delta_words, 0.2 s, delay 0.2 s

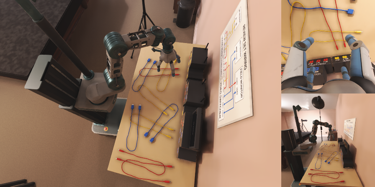R 108 863 557, 8 100 -4, 93 -6 36, 134, tips 0 -71 163, 82 0 161, 0 82 161, -82 0 161. Base. Camera 1064, -9 92 38, 100 10 0

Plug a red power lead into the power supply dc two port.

R close 48t500528498i483500503m500478504r527500504
